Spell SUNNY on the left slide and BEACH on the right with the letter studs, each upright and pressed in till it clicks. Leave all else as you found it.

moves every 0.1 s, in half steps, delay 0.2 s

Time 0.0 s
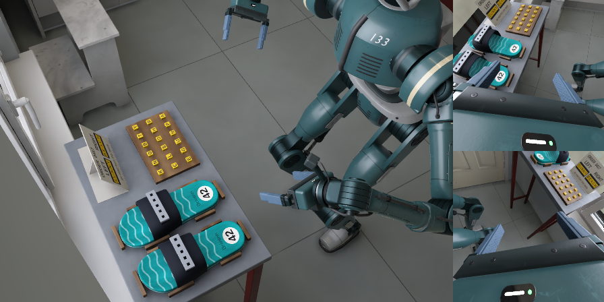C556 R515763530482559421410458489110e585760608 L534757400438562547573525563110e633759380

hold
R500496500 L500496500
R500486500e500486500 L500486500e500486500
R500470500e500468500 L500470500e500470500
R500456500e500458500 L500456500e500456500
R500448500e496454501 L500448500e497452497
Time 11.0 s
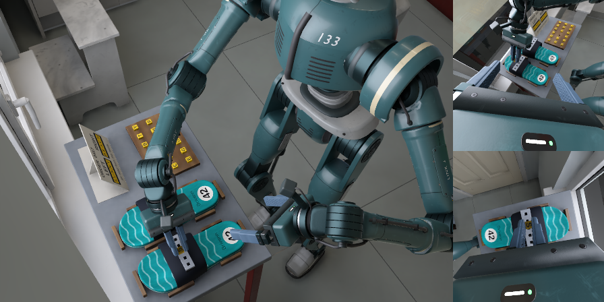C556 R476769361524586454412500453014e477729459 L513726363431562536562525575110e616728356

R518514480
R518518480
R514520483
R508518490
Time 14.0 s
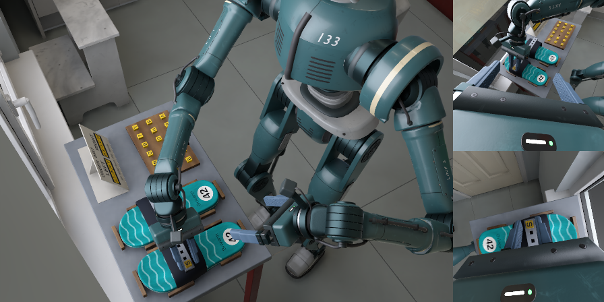C556 R480775356524586455412500453027e482729455 L513726363431562536562525575110e616728356

R492472569
R487486593
R489496603e472546592
R488502608503500499500e477542595
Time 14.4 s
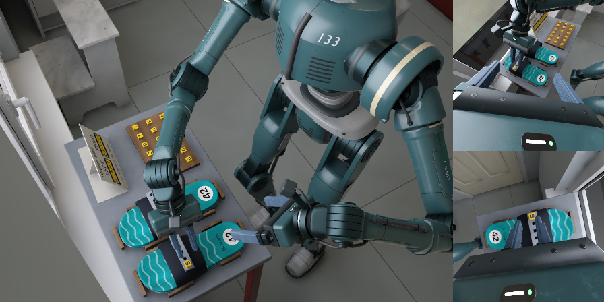C556 R479767365523586454412499453027e475734466 L513726363431562536562525575110e616728356

R487502607e480532594
R487502607e481524597
R487502607e485518597
R488502608503498499500e489512599
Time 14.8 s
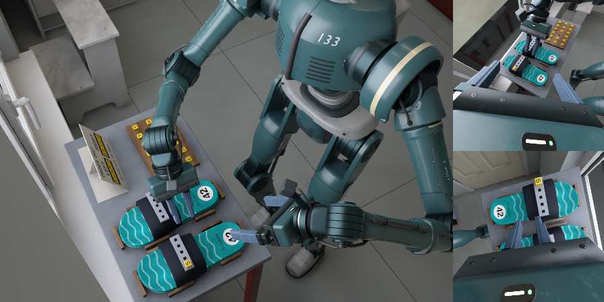C556 R476767387523586455411499454027e471741486 L513725363431562536562525575110e616728356

R487502607e492506601
R487502607e496500603
R487502607e499494605
R487504607
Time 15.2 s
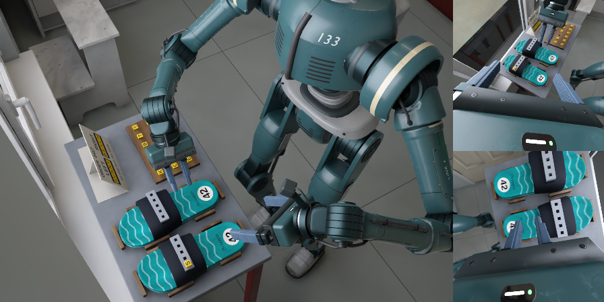C556 R474767407523587456412500453027e469743502 L513726363431562536562525575110e616728356

R488508605503500499500
R488512605
R487520602502498501500
R487534598
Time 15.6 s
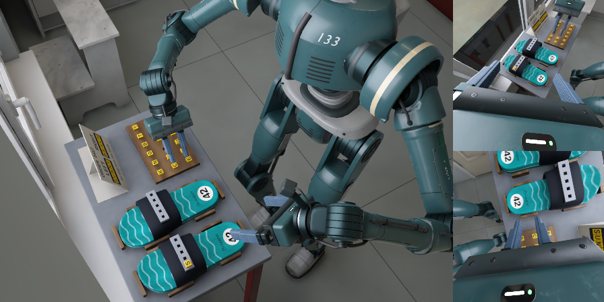C556 R471768431523587456412500453027e470738530 L513726363431562536562525575110e616728356

R490548588e529464589
R494560570501500498500
R495564550
R495554529
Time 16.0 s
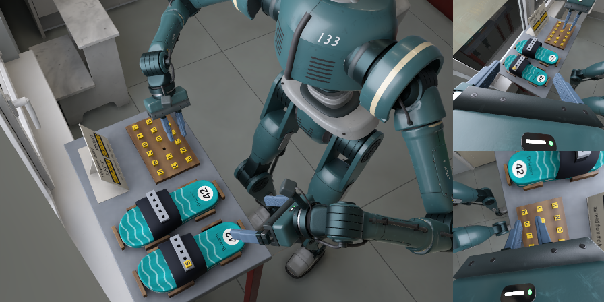C556 R468776451523587457412500453027e476731549 L513726363431562536562525575110e616728356

R498540512
R499522502
hold
hold
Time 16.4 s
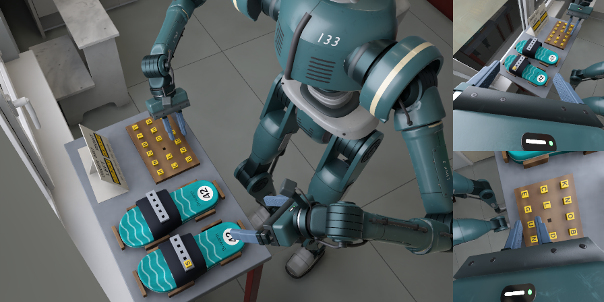C556 R468786456523587457412500453027e478731551 L513726363431562536562525575110e616728356

hold
R499510502
R497520501500498500500
R497524501
R498518499
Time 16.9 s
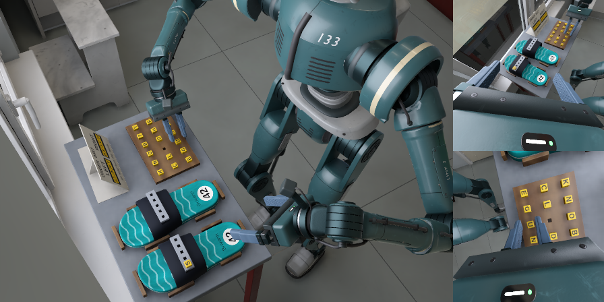C556 R468787456523587457412500453027e478731551 L513726363431562536562525575110e616728356

R500512500
hold
R500500500
R500498500500500500473
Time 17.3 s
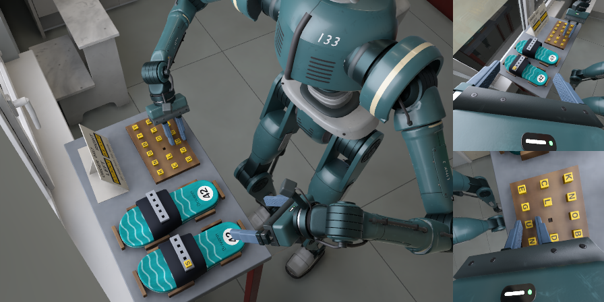C556 R467791456524587457412500452027e479733550 L513726363431562536562525575110e616728356

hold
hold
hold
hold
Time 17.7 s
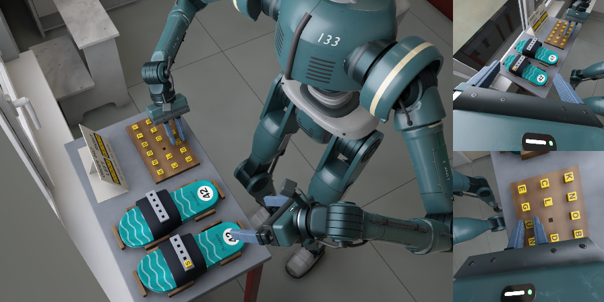C556 R467791456524587457412500452015e479732550 L513726363431562536562525575110e616728356

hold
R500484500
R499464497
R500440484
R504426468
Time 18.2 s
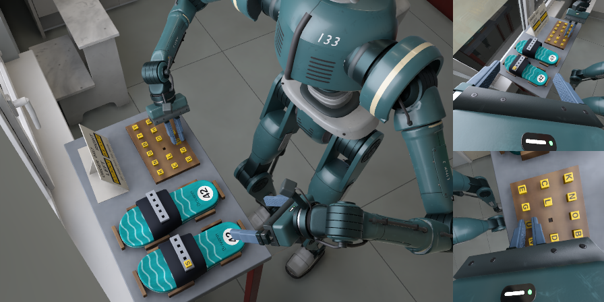C556 R467788456524587457412500452014e478731551 L513726363431562536562525575110e616728356

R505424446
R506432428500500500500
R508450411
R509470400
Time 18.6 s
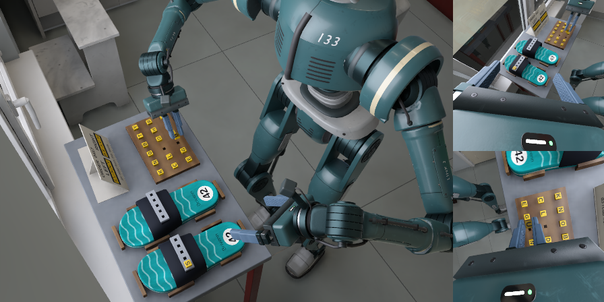C556 R468774448524587457412500452015e472733542 L513726363431562536562525575110e616728356

R511486394499502502500
R510494391
R510498391e498524387
R509500393500500500500e502516389
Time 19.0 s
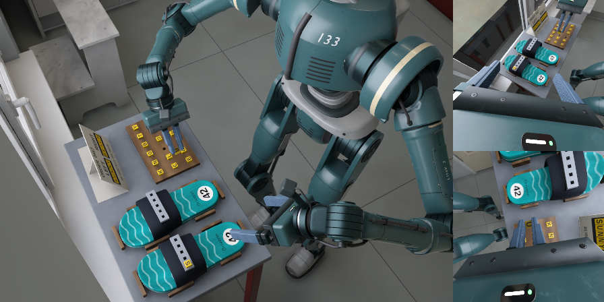C556 R470768427523587457412500452014e468740519 L513726363431562536562525575110e616728356

R509500393e504506393
R509500393
R509500393
R509500393
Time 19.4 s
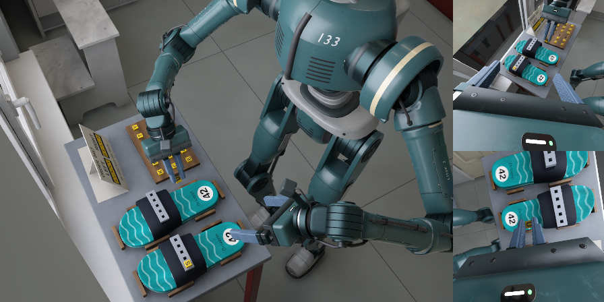C556 R472768405524587458412501452014e469742496 L513726363431562536562525575110e616728356

R509500393
R508500395
R508506404
R506510414
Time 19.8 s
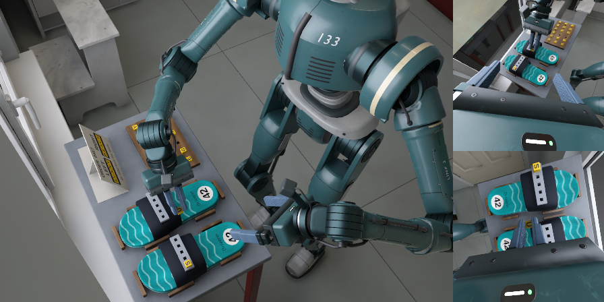C556 R474768382524588458412501452014e472737475 L513726363431562536562525575110e616728356

R504514438
R501514462
R499512481
hold
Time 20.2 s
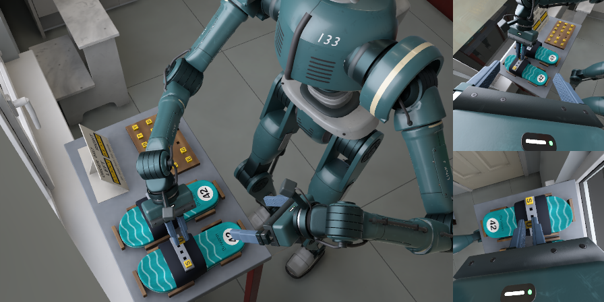C556 R476770367524588458412501452014e476731463 L513726363431562536562525575110e616728356

hold
hold
hold
hold
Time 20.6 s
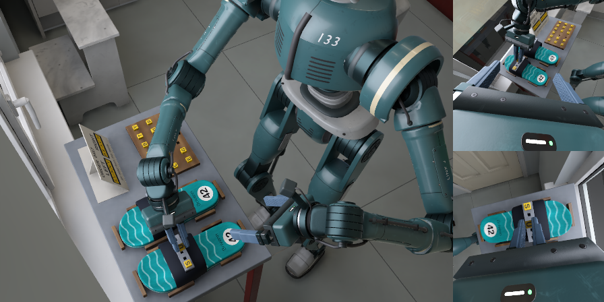C556 R476771365523587457412500452014e476731462 L513726363431562536562525575110e616728356

R504502493
R507506483500502500500
R511510476
R511512476
R507514483
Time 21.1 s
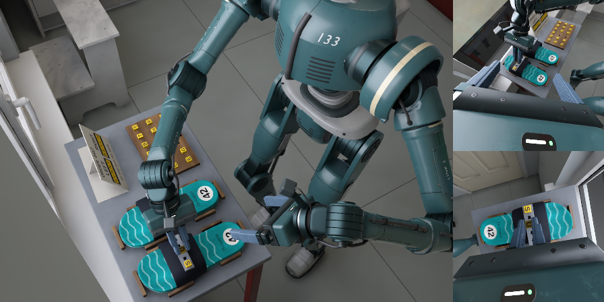C556 R477772362523587457412501453014e478730459 L513726363431562536562525575110e616728356

R502516492
R499518497
R501516498
R501522498
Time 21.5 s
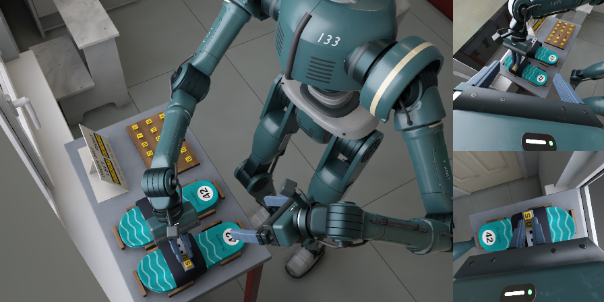C556 R478775360523587457412500453014e480729457 L513725363431562536562525575110e616728356

R502528496
R503534495
R503540495
hold
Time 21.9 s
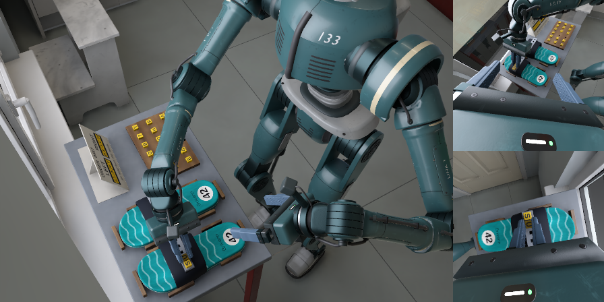C556 R478775360523587456412500453015e480729457 L514725363430562536562526575110e616728356

hold
hold
R501524498e512510500
R500516500
R501506503
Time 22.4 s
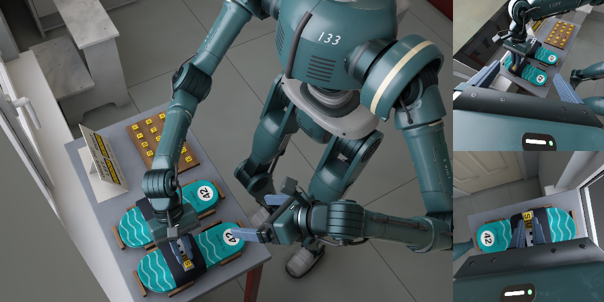C556 R478776359523587456412500453014e480729457 L514725363430562536562526575110e616728356

R500496504
R500494504
hold
hold
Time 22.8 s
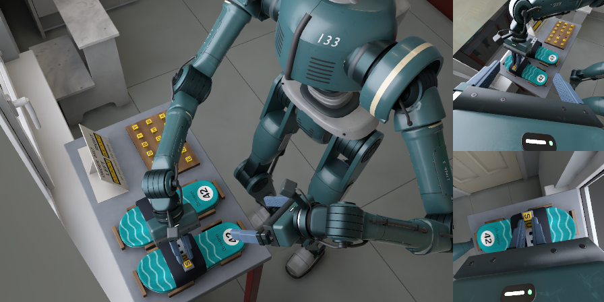C556 R478776359523587457412500453014e480730457 L513726363431562536562525575110e616728356

R500494504502500501513
hold
hold
hold
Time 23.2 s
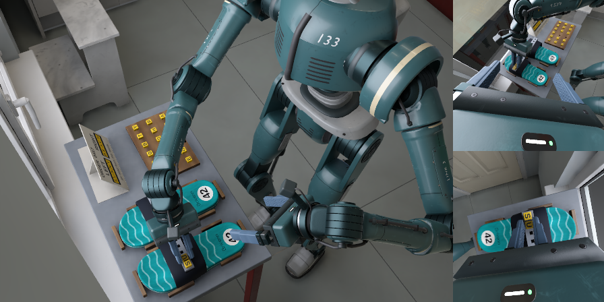C556 R478775360523587457412500453027e480730458 L513725363431562536562525575110e616728356

R500490500
R499468502
R492458523
R481464556498500499500
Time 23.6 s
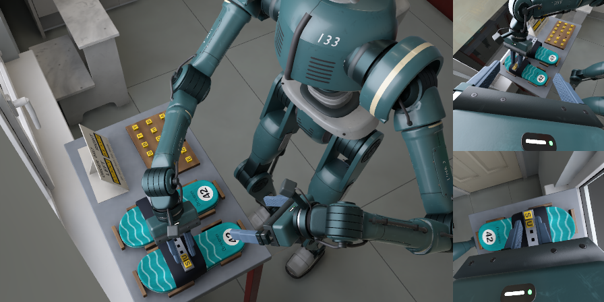C556 R478772360523587457412500453027e479729458 L513726363431562536562525575110e616728356

R472480583
R466492598e469538590
R466500602
R467502605499498497500
